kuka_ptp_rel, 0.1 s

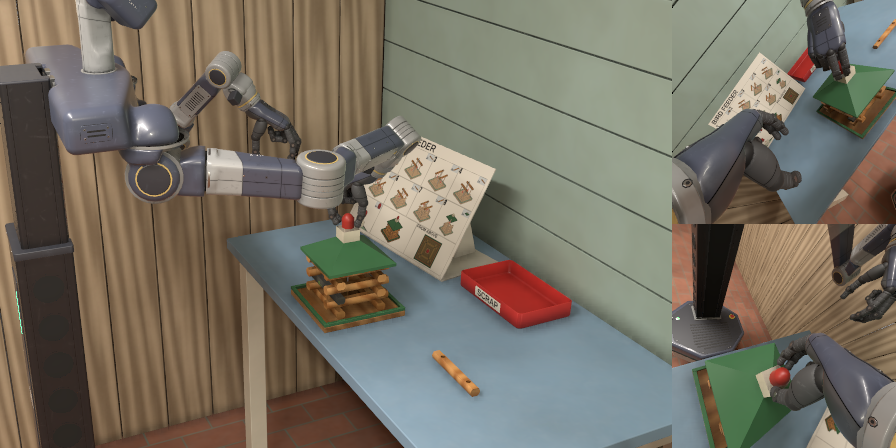R joints 17 86 -86 46 121 -97 -98, 533 -77 215, 0 0 -100, -64 77 0, 34, tips 15 22 125, 24 71 125, 6 71 125, -10 39 64, -21 39 58. L joints 46 64 -54 119 56 -102 29, 450 161 297, 0 0 -100, -94 34 0, 60, tips 15 -9 125, 24 -84 126, 6 -85 125, -10 -40 66, -21 -39 60. Torso joints 602. Base. Camera -256 -1772 1021, 38 84 -40, 91 -41 1

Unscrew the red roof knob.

R: PTP_REL {A1 4.62, A2 0.13, A3 -1.34, A4 6.90, A5 0.19, A6 8.09, A7 9.67}
R: GRIP(33.6)
L: PTP_REL {A1 0.12, A2 -0.16, A3 -0.09, A4 0.06, A5 -0.09, A6 0.08, A7 -0.09}
L: GRIP(60.2)
